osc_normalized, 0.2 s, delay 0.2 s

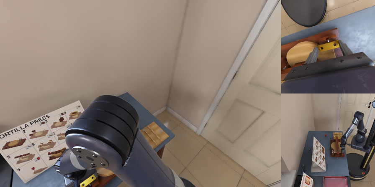R 245 339 905, -1 0 -100, -39 92 0, 69. Base. Camera 24 134 1566, 76 -20 -61, -25 -97 0

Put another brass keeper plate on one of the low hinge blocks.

[0.000, -0.001, -0.018, 0.000, 0.000, 0.000, -0.07, 0.000, 0.000, 0.000]
